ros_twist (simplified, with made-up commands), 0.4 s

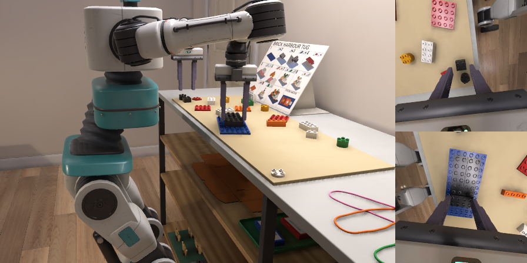R 380 -91 912, 0 0 -100, 96 -28 0, 56. L 341 347 934, 0 0 -100, -100 1 0, 46. Base. Camera -69 -1141 1204, 28 91 -29, 96 -29 1

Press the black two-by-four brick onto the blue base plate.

right_twist: {linear: {x: 0.000, y: 0.000, z: -0.040}, angular: {x: 0.00, y: 0.00, z: 0.00}}
right_gripper: {position: 0.046}
left_twist: {linear: {x: 0.000, y: 0.000, z: 0.000}, angular: {x: 0.00, y: 0.00, z: 0.00}}
left_gripper: {position: 0.045}
cmd_vel: {linear: {x: 0.000, y: 0.000}, angular: {z: 0.000}}
